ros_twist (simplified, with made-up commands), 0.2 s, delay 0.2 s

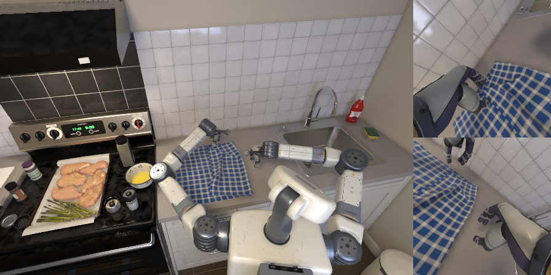R 542 25 1040, 7 2 -100, 97 23 7, 36, tips 15 21 124, 23 72 125, 6 73 125, -10 40 66, -21 39 60. L 673 245 1051, 6 -1 -100, -98 18 -6, 36, tips 15 -21 124, 24 -72 126, 6 -73 125, -10 -40 66, -21 -39 60. Base. Camera -319 162 1878, 78 11 -62, 12 -99 -2

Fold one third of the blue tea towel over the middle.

right_twist: {linear: {x: -0.100, y: 0.195, z: -0.032}, angular: {x: 0.02, y: 0.04, z: -0.12}}
right_gripper: {position: 0.037}
right_thumb: {thumb_x: 0.000, thumb_y: 0.000, thumb_z: 0.000}
right_index: {index_x: 0.000, index_y: 0.000, index_z: 0.000}
right_middle: {middle_x: 0.000, middle_y: 0.000, middle_z: 0.000}
right_ring: {ring_x: 0.000, ring_y: 0.000, ring_z: 0.000}
right_little: {little_x: 0.000, little_y: 0.000, little_z: 0.000}
left_twist: {linear: {x: 0.073, y: 0.067, z: -0.029}, angular: {x: 0.00, y: 0.09, z: 0.24}}
left_gripper: {position: 0.036}
left_thumb: {thumb_x: 0.000, thumb_y: 0.000, thumb_z: 0.000}
left_index: {index_x: 0.000, index_y: 0.000, index_z: 0.000}
left_middle: {middle_x: 0.000, middle_y: 0.000, middle_z: 0.000}
left_ring: {ring_x: 0.000, ring_y: 0.000, ring_z: 0.000}
left_little: {little_x: 0.000, little_y: 0.000, little_z: 0.000}
cmd_vel: {linear: {x: 0.000, y: 0.000}, angular: {z: 0.00}}
